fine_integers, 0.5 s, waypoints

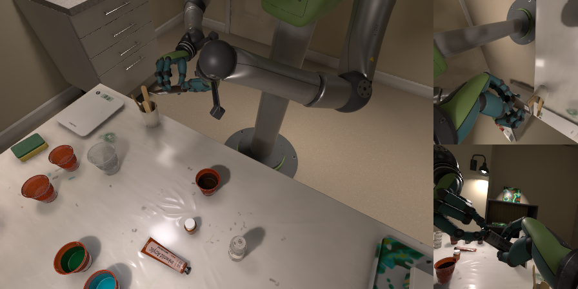R 571 -6 229, 55 62 -56, 75 -7 66, 29, tips 15 23 124, 24 67 125, 7 68 125, -10 43 56, -22 42 51. L 548 48 260, 34 -79 -51, 85 2 53, 8, tips 17 -35 124, 24 -59 125, 7 -57 125, -10 -43 56, -22 -42 51. Camera 828 503 699, -38 -45 -81, -76 65 0
57127,-641,22898,17465,21119,14571,2921,1488,2306,12443,2433,6667,12509,660,6787,12493,-1002,4297,5586,-2175,4161,5134,54750,4772,25993,16826,12951,-3003,830,1654,-3466,12420,2430,-5928,12521,657,-5663,12485,-999,-4285,5611,-2169,-4156,5076

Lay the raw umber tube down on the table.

57181,-726,22875,17504,21112,14552,1451,1618,3839,12137,2333,6163,12409,596,6153,12315,-1034,4241,5578,-2120,4117,5170,54722,4918,25979,18478,10308,-1209,0,1267,-4487,12110,2330,-5434,12377,632,-5225,12270,-1025,-4238,5590,-2129,-4157,5065
